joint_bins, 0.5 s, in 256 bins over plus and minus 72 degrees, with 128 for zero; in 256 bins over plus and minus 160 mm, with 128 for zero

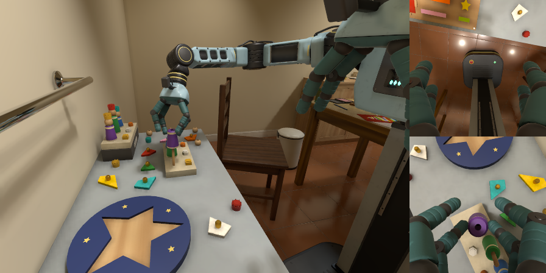R joints 72 66 -73 79 104 -68 44, 571 -347 153, 28 41 -87, 82 -57 0, 42, tips 19 -29 131, 19 30 131, -19 22 133, -19 -21 134. L joints 107 27 -86 98 -73 99 -17, 432 58 296, 0 0 -100, 0 -100 0, 112, tips 19 66 131, 19 -66 131, -19 -66 131, -19 66 131. Torso joints 625. Base. Camera 700 203 368, -37 -84 -39, -92 39 2

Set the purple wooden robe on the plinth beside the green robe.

119 125 125 123 129 139 122 96 128 128 128 128 128 128 128 128 128 128 128 128 128 128 128 128 128 128 128 255 128 128 128 128 128 128 128 128 128 128 128 128 128 128 128 128
